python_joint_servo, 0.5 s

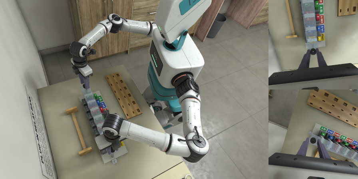R joints 106 -1 -98 52 -72 93 -157, 545 10 129, 0 0 -100, -49 87 0, 38. L joints 121 68 -112 97 -79 96 134, 441 405 117, 0 1 -100, -96 -30 0, 26. Torso joints 217. Base. Camera 478 678 952, -20 -57 -80, -97 21 10
right.servo_j([1.850, -0.017, -1.712, 0.915, -1.263, 1.628, -2.738])
right.gripper.move(0.038)
left.servo_j([2.110, 1.194, -1.955, 1.696, -1.372, 1.671, 2.344])
left.gripper.move(0.026)
torso.move(0.217)
base.move(0.000, 0.000, 0.000)

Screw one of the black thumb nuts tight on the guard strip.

right.servo_j([1.833, -0.010, -1.719, 0.932, -1.273, 1.609, -2.729])
right.gripper.move(0.016)
left.servo_j([2.109, 1.198, -1.955, 1.700, -1.374, 1.667, 2.345])
left.gripper.move(0.016)
